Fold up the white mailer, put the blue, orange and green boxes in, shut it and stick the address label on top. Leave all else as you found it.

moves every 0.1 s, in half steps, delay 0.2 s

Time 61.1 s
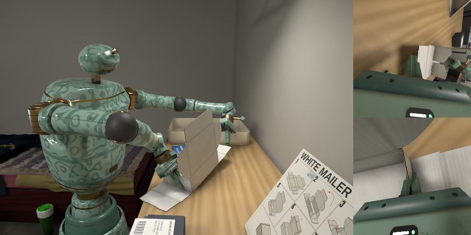C513 R505620465555582484441525423002e459542410 L566601542488572432440440447000e501556592

Re495514493 L479512475
L487502485
R500500500495500503500 L490496490497500503500
R500500500489500506500 L492492492495500505500
R502498502484500509500 L490490490493500505500
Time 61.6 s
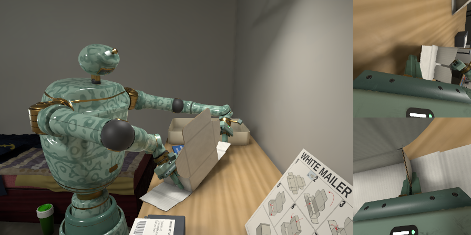C513 R505620465555582485441525423002e458545410 L562604536489572432439441447000e499557596

R502498502480500514500 L485492482492500507510
R502500502480500514500 L481494475490500508500
R502500502480498514500 L478494471490500508524
R502500502486498509500 L473496463493500505500
L470500459496500501520
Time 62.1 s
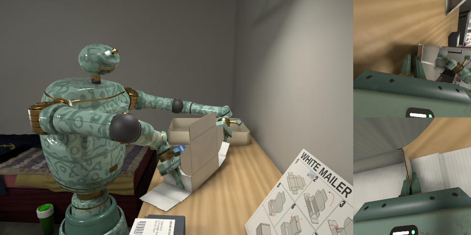C513 R505620465543585470439503421002e462541419 L558602531484566426444432452030e499559596

R500498500 L469506456
L467514454500502500510
L467516454
L467512456
L469508463
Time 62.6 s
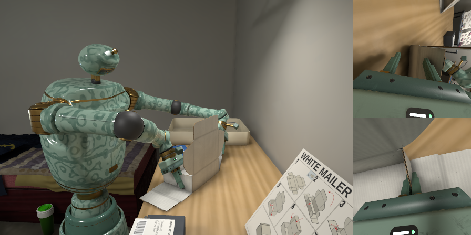C513 R505620465542585468440500420002e463541421 L550604520483564425444431453060e497561597

L472504467
L474500470502500498500
L472496467505498495500
L473492465508498492500
L475492466513496488500
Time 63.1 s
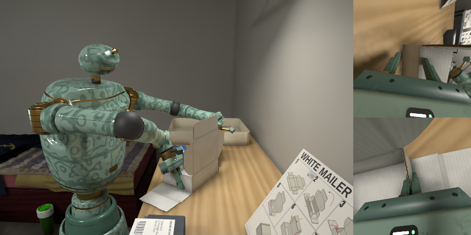C513 R505620465541585468438500421002e463541420 L543605512484565426444432452059e496562599

L478498477528492477500
L482508488544490467500
L488522491553488463500
L495538493556488461500
L503546497550488466500
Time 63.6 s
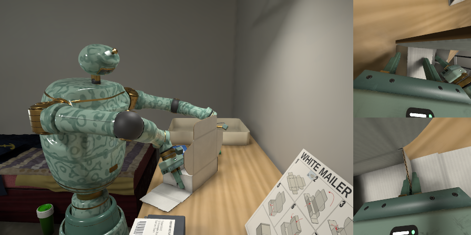C513 R505620465542585468440500420002e463541421 L537606505507586449436465432060e499556597

L506550499541490474488
L505546505526494485500
L504538509511498496480
L504526509504500501500
L505512507502500502491
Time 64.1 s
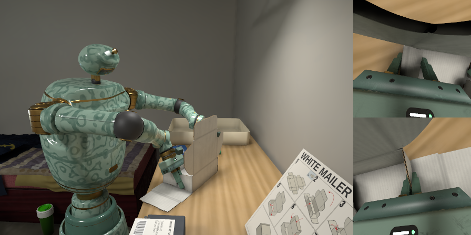C513 R505620465542585468440500420002e463541421 L538618506528594478438500422040e504558587

L507502508
L505500507500502500490
L507500508
L505502507500502500490
L504502509
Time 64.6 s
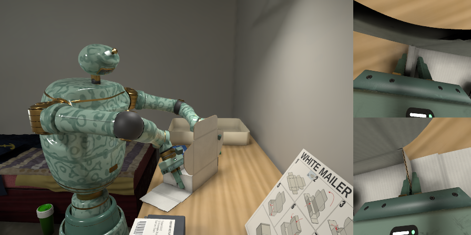C513 R505620465542585468440500420002e463541421 L540619507527594479438500422025e503558587

L504502509502500500491
L504502509502500498500
L503502505
L503502505500502500500
hold
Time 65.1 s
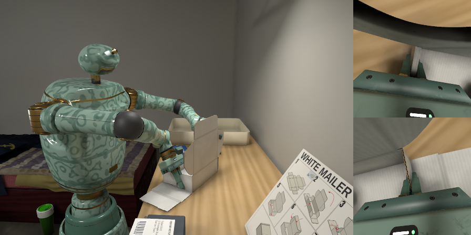C513 R505620465542585468440500420002e463541421 L541619509527594479438501421010e503558588

hold
L501500504492502490500
L501500504484502480500
L499508504482502478500
L499516504483502482500
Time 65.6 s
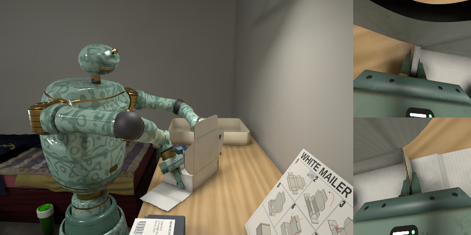C513 R505620466542585469441500420002e463541421 L541619509536589473438501421011e501559591

L497524503488502489500
L495532505
L495534505
hold
hold
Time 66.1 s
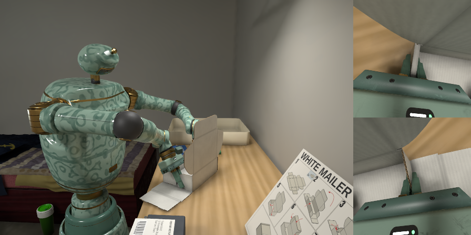C513 R505620466542585469441500420002e463541421 L542619509541586469438501421011e499561594

hold
hold
L495532505
R503500497500504498520 L495524505495502495495
L495510505495502495495
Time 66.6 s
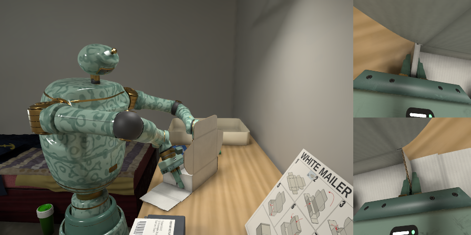C513 R505620466542585469441500420002e463541421 L542619509540587470438501421010e499561594

R486474509500502498522 L497502505493504494495
R457428536503502497500 L501502504493502494500
R443402528514500493491 L502502502
R447406488527494488500
R458428441536490483488
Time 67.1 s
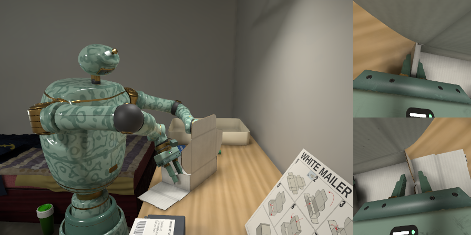C513 R497605470547585475441509420024e462531419 L541619509540586469438500421009e499561595

R462452412543488481500
R461474399545486481489
R458488394544486479500e301556342
R451502395542486478500e274550381
R446518400537486482500
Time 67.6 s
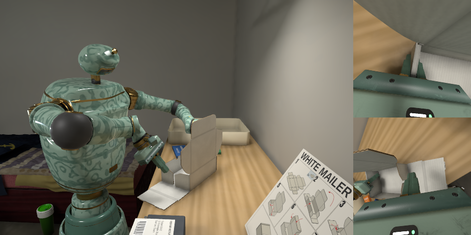C513 R486595445562577514455550426000e426536376 L541619509540586469438500422009e499561595

R451524415528490486500
R473516453514496493500
hold
R502500502500500500500
hold
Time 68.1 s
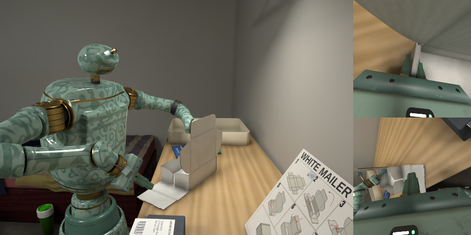C513 R477599430567568530464565433000e389543367 L541619509540586469438500422009e499561595

hold
R495502503500498502500 L504506501487502503500
R492506507498496502500 L503506503477502511500
R496506509495498503500 L505504505473500512500
R504506511493500505500 L505504503473500510500
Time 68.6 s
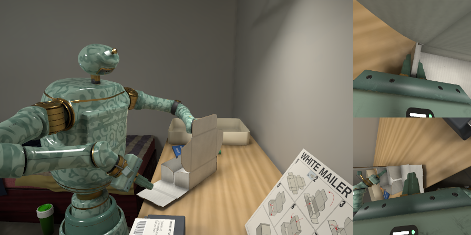C513 R476600431566568530465564432000e388543367 L541619509533586461438489422009e498560597

R511506515493500505500 L505506503480500508500
R514508520495500505500 L503506503485500503500
R519516525 L504504501488500499500
R524518530498500502500 L504504501
R519512525500500500500
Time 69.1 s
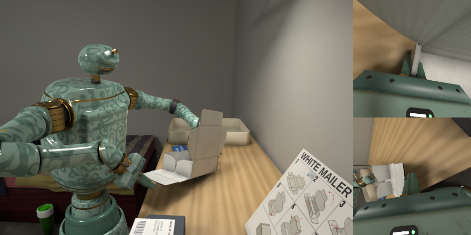C513 R480603436564572527463560429000e399544368 L541619510526583451440474424009e496560600

R511502515 L504504501497500493500
R506494511502500498500 L502504500503500488500
R506492510505500497500 L500504498507502485500
R509492514508500493500e506500501 L500504498512502482500
R514492520510500492510e510504502 L500504498515502479500
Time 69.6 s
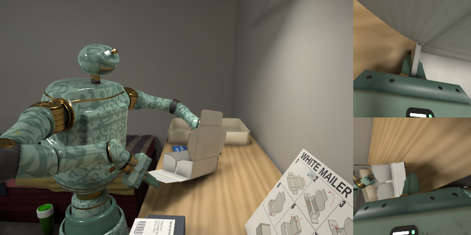C513 R483603440565570529464562431000e405546369 L541619510530585456439481423009e496560599

R519494525510498492500 L500504498517502479500
R524496530510500492520 L500504498515502481500
R529498535 L502504498507502485500
R534500540502500498520 L502502498
R538508541
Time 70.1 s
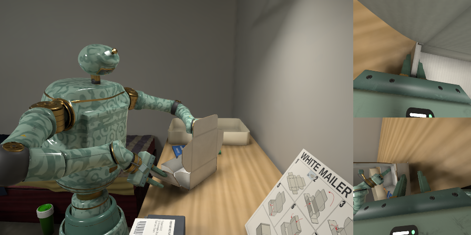C513 R489602448569564534468569435045e411549371 L541619509540586469438500421009e499561595

R536516543500500500510
R534516542
R532512540e553512530
R529508537 Le497498505
R526504532498500500500
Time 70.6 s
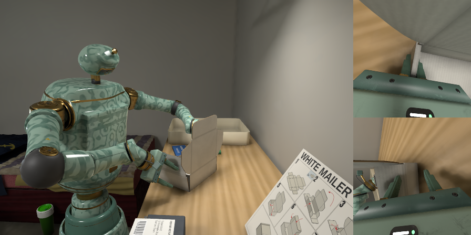C513 R498605458569564534468569436060e426554378 L541619509540586469438500421009e499561595

R522500529495500503500
R524494532493502505500
R524490532490502506500
R520492529483504511500
R515500524468508524500e579442567
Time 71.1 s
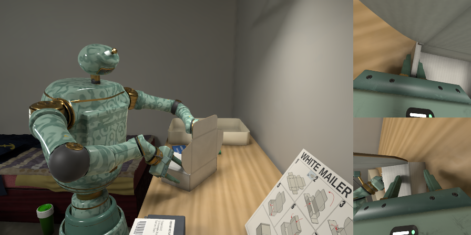C513 R504604466568567530465565433060e437553385 L541619510540587469438501421009e499560595

R510512521455512537500e593420596
R508528512447514544500
R505540503447514544497
R502548498456512540500
R499550496468508532500
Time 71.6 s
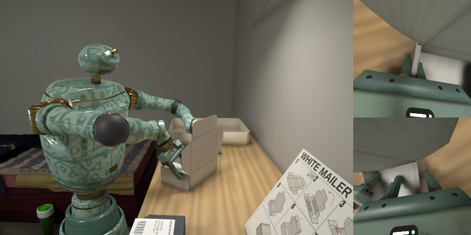C513 R507610471539591489442516420060e458537410 L541619510539587469438500422009e499560595

R495544493484504519500
R493536492496500507482
R493522492502500502500
R495508493500500500492
R494500490
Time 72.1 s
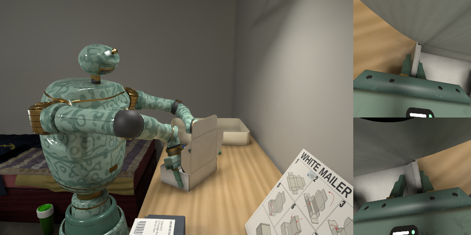C513 R506620469527594480439501421039e463541420 L541619509539586469437500422009e499560595

R494500490500500500492
R494500490
R494502490498500502490
R494502490498500502500
R494502490498500502491
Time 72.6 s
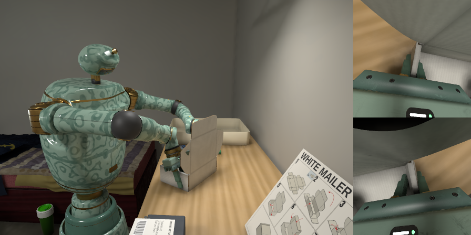C513 R505619467528594480438501421018e462540418 L541619509539587469438500422009e499560595

R492502490
R495502493500498502497
hold
R497502493500500500500
hold
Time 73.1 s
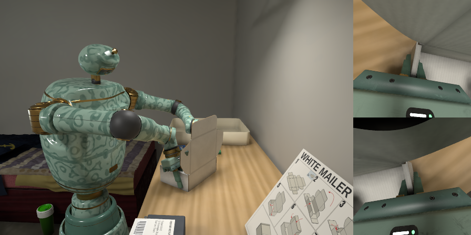C513 R504620466527594479439500421009e461540417 L540619509539587468438500422009e499560595

hold
R499500496492498488496
R499498496484498478509
R499508496481498473500
R498518498483496476500
R496522501491498486500
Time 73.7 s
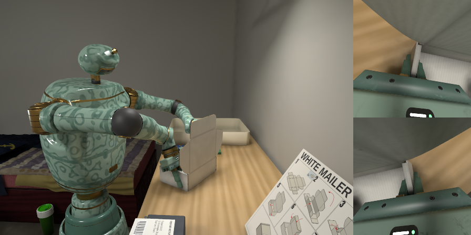C513 R504619466537588471438500422010e463538420 L540619509539586468437500422009e499560595

R494528501
R494530501
hold
R494528501
hold
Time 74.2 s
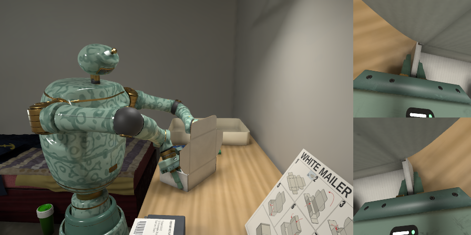C513 R504620466539587470438500422010e463539421 L540619509539587468437500422009e499560595

R494524501493496492505 L508502502497498493506
R496512499 L504500499
R502498492 L501498494495496493500
R508494473494492490500 L499498477495492495500
R516494448496486491500 L498498461497486495500
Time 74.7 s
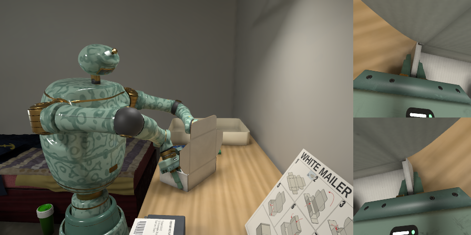C513 R505619465540587469438500421009e463538421 L540618508541586468438500421009e499560595

R520498439497486495500 L499502451498486498500
R519500441497486495500 L501502451498486498500
R519500443497486495500 L498502454498488498500
R519500443497486495500 L498502452498488498500
R521500443499486496500 L499502451498488498500
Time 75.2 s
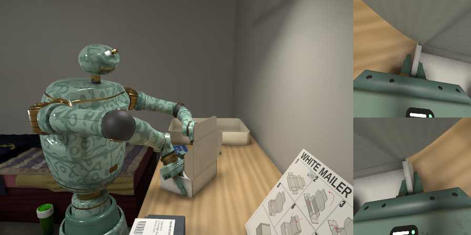C513 R508619450543586473447500415009e457538407 L539618497544585473447500415009e503564583

R521500443499486496500 L499504451498488498500
R520500445499488496500 L496502452498488498500
R520500445499486496500 L496504452498488498500e508506444
R521502443499486496500 L495504450498488498500e507504442
R517504449499488496519 L496506454498488498519
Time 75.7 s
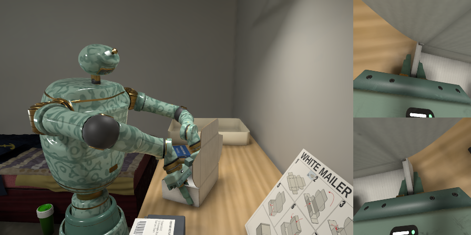C513 R513619435546586478458500409009e449539395 L538618485547586478457500409009e506566569

R511504468 L497506469
hold
hold
R500498500498500498506 L500500502498500498506
R485470505502500500500e493472494 L484470507502500502500
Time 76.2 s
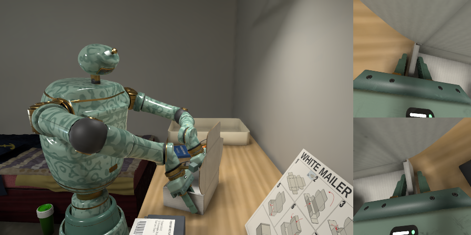C513 R516619428548585481463500407028e445539391 L538618479548585480462500407028e507566561

R467434511503500505506 L468436515503500505506
R458414515503500507500 L459416518503500507500
R456416515502494511500 L461418526506504511500
R456424503500466518500 L482428562516524530500
R457430491496436528500 L495438597527544547516
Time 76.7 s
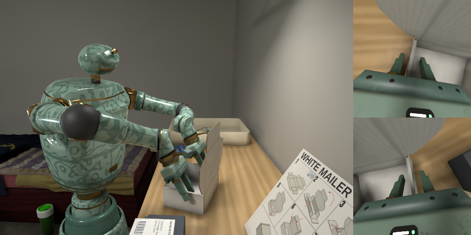C513 R507603430544588483465500406040e440527388 L530603483544588482461501408040e509557564

R467428484493422531500 L472460609527548543500
R480428479493420531500 L438484605524544532519
R495424474496418526500 L408498601525542526500
R511420468500416520500 L389502596524540522519
R537416455502414511500 L381504595524538520500
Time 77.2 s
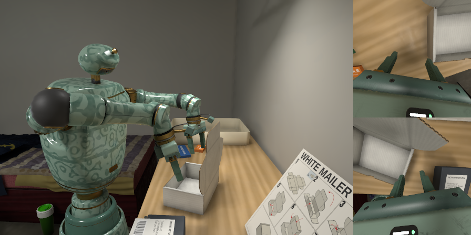C513 R501584425525597503534495406040e429520381 L518595510508600495428503431075e507547584

R559418447505414505500 L387506594524538522512
R579446456501420504500 L416506592520536519500
R590476471497430503500 L445508590517532514500
R566494488496452501500 L478518598514530511500
R527500498 L511532607508530508500
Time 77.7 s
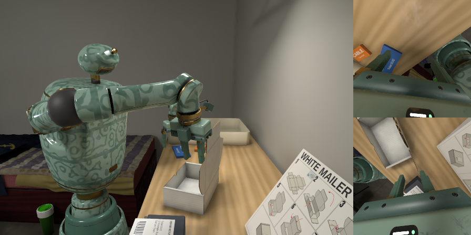C513 R517567414508598519589501455040e442522391 L494597534496599514409502459106e499543599

L544542616505530503500
L570548618506528501500
L559538587506520501500
L526516539
hold
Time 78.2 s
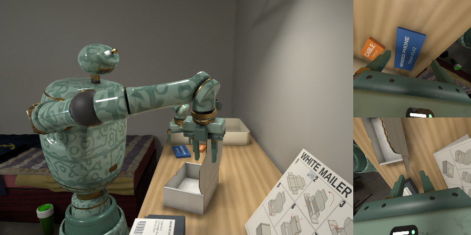C513 R521567413507598518593500463040e446523395 L505608562496598520401499483106e482546618

hold
hold
hold
L494522509
L488542518500498500497
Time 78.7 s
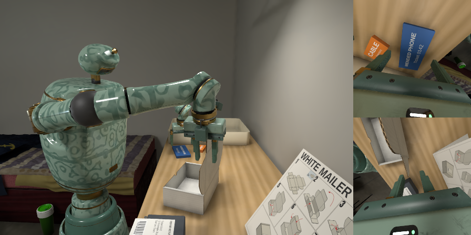C513 R521567413507598518593500462040e446523395 L506608563497598521401500484106e482546619

L489550520
L495546513498500500497
L496536507
L499524506500500500497
L499512504
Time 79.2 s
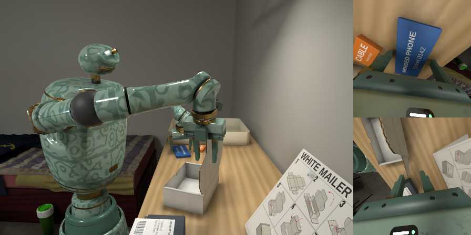C513 R521567413507598518593500462040e446523395 L504620567496598520401500483100e479548620

L498502500500500498497
L498498500
L500498500500500500497
hold
R500498500 L500500500500500500497
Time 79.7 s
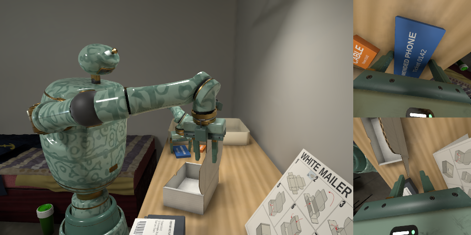C513 R521567413507598518593500462040e446523395 L504621567497598521401500483091e479549620

hold
L498500500500500500497
hold
L498498500500500500497
hold
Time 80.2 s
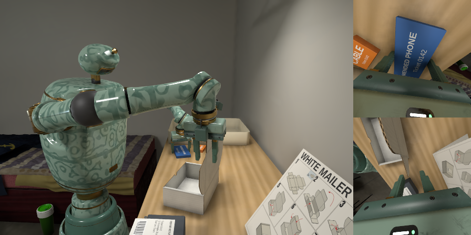C513 R521567413507598518593500462040e446523395 L504621567497598521401500483082e479549620

L500484500500502500497
L500460498500506500500
L504436474500512500500
L508420434500522500500
L516420399500530500500
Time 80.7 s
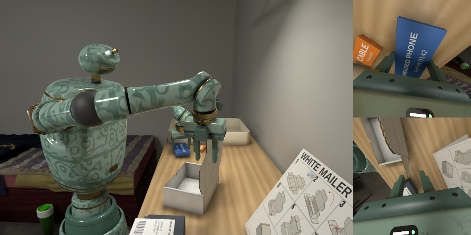C513 R521567413507598518593500462040e446523395 L504614565497598521401500488082e480547620

L521430376500534500500
L523448370500530500500
L522466374500524500500
L523480376500520500500
L526486373498518500500
